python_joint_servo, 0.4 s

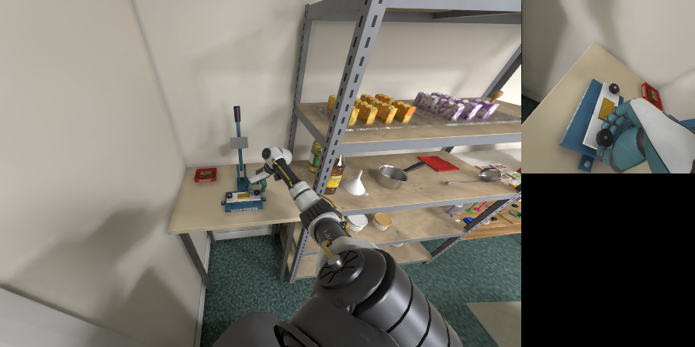R joints 31 43 69 68 -84 -57, 505 -473 59, -1 -1 -100, 71 71 -1, 23, tips 14 28 124, 23 66 125, 6 65 125, -10 41 64, -21 40 58. Torso joints 393. Base. Head -44 38. Camera 62 -66 657, 56 -54 -63, -69 -72 1
arm.servo_j([0.536, 0.745, 1.208, 1.187, -1.467, -1.001])
arm.gripper.move(0.023)
arm.move_thumb(0.014, 0.028, 0.124)
arm.move_index(0.023, 0.066, 0.125)
arm.move_middle(0.006, 0.065, 0.125)
arm.move_ring(-0.010, 0.041, 0.064)
arm.move_little(-0.021, 0.040, 0.058)
torso.move(0.393)
base.move(0.000, 0.000, 0.000)
head.move(-0.764, 0.662)

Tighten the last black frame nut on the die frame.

arm.servo_j([0.255, 0.741, 1.578, 0.764, -1.173, -0.048])
arm.gripper.move(0.008)
arm.move_thumb(0.017, 0.042, 0.120)
arm.move_index(0.022, 0.059, 0.123)
arm.move_middle(0.006, 0.059, 0.122)
arm.move_ring(-0.010, 0.040, 0.059)
arm.move_little(-0.021, 0.040, 0.054)
